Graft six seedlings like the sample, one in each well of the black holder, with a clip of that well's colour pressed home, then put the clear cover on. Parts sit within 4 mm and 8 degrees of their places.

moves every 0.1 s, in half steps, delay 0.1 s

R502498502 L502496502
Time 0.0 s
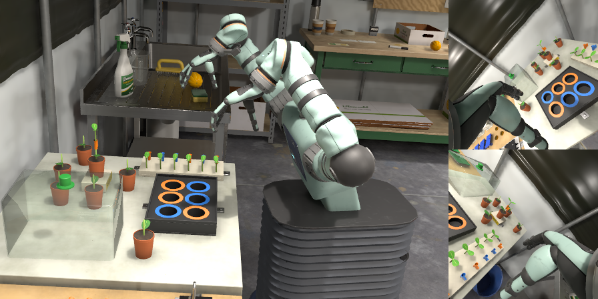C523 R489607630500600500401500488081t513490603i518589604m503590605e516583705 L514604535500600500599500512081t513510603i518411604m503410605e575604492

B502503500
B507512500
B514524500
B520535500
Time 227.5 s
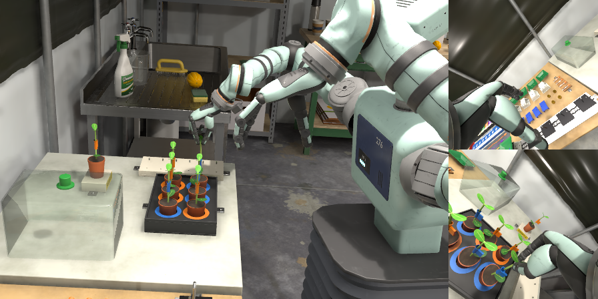C523 R492630573500600500400500506000t513530604i514544606m506536560e558580633 L522565421500600500599500512081t513510603i518411604m503410605e592559380

hold
hold
R504502502501500506500
R504508502501500510500
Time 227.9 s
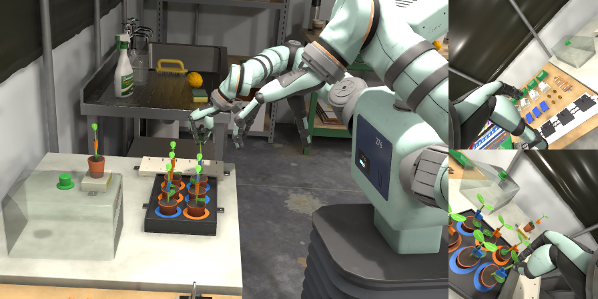C523 R492630573500600500400500506000t513530604i514544606m506536560e558580633 L522565421500600500599500512081t513510603i518411604m503410605e592559380

R504510500501500508500
R504510498
R502510498500500502500
R502512500
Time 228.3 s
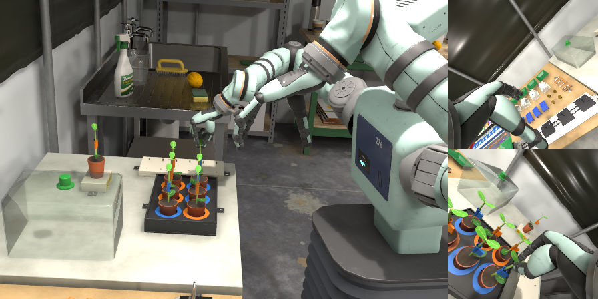C523 R492633573495600501400495506000t513530604i514544606m506536560e559581633 L522565421500600500599500512081t513510603i518411604m503410605e592559380

R504512500
R502510500
R502506500
hold
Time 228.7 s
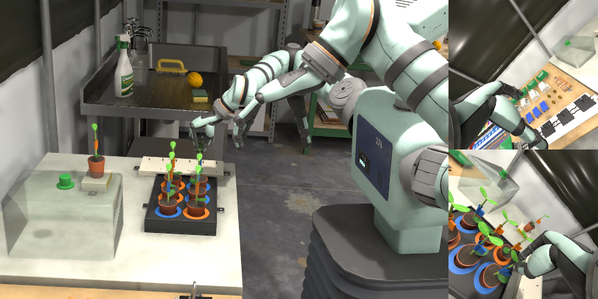C523 R492636573494600501400494506000t513530604i514544606m506536560e559583634 L522565421500600500599500512081t513510603i518411604m503410605e592559380

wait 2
Rt500501500i500499500
Rt500501500i500499500
Rt500499500i500501500
Rt500498500i500502500
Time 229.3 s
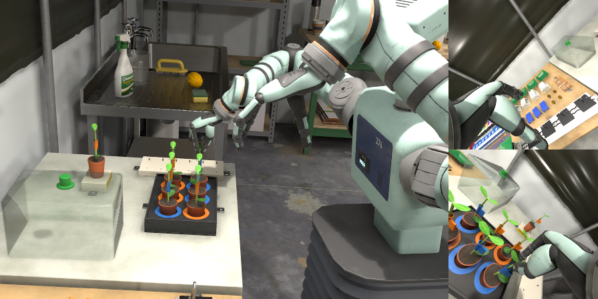C523 R492636573494600501400494506000t513530604i514544606m506536560e559583634 L522565421500600500599500512081t513510603i518411604m503410605e592559380

Rt500497500i500503500
Rt500497500i499505500
Rt500493500i498514500m500500501
Rt500495500i498512500m500500502
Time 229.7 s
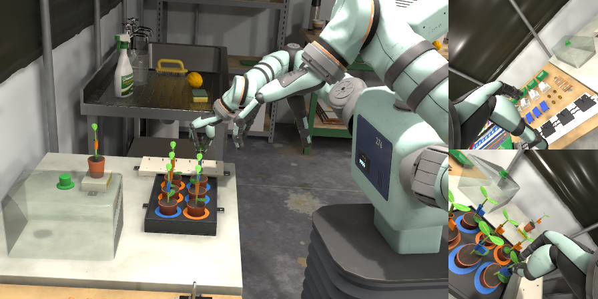C523 R492636573494600501400494506001t512526604i514544606m506536560e559583634 L522565421500600500599500512081t513510603i518411604m503410605e592559380

Rt500497500i499508499
Rt500501500
hold
hold
hold
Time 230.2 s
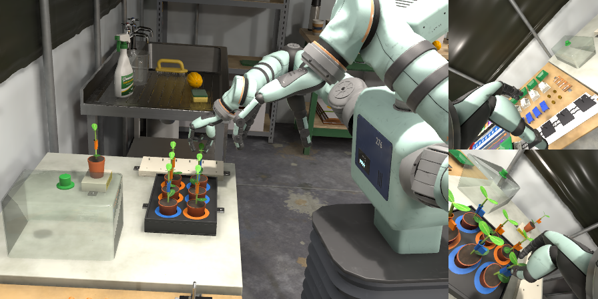C523 R492636573494600501400494506009t512523604i513554605m506536562e559583634 L522565421500600500599500512081t513510603i518411604m503410605e592559380

hold
R502474500
R502450500
R502434500
R502428500
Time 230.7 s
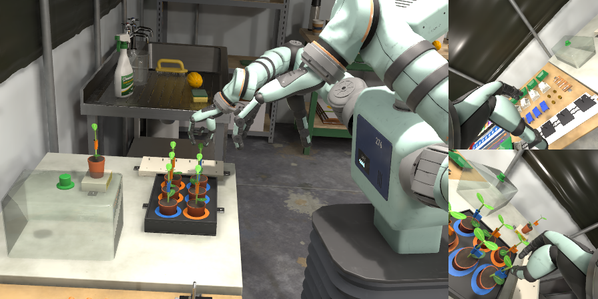C523 R492629573494600501400494506009t512524604i513554605m506536562e559581634 L522565421500600500599500512081t513510603i518411604m503410605e592559380

R502440500
R502458500
R502480500
hold
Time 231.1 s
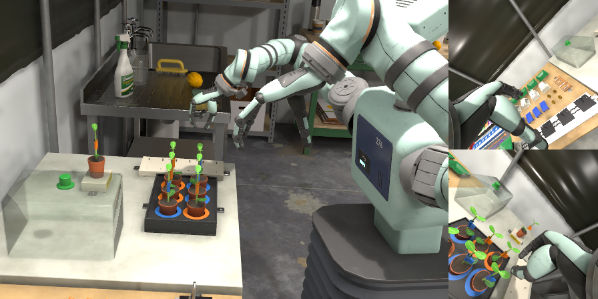C523 R492618573494600501400494506009t512524604i513554605m506536562e560576633 L522565421500600500599500512081t513510603i518411604m503410605e592559380

hold
R502496500 B501500500
B509499500
B523497500
B537495500
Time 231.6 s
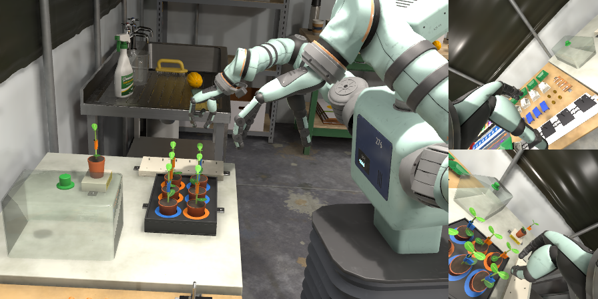C523 R492617573494600501400494506009t512524604i513554605m506536562e559576633 L522565421500600500599500512081t513510603i518411604m503410605e590559380

B545495500
B547495500
B543495500
B533496500
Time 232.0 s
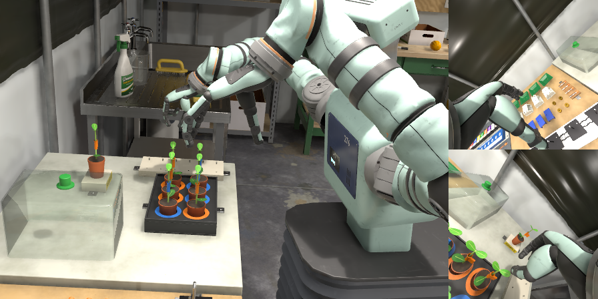C523 R471619572495600501400495506009t512524604i513554605m506536562e540576633 L501566421501600500599499512081t513510603i518411604m503410605e572559380

B517498500
hold
hold
hold
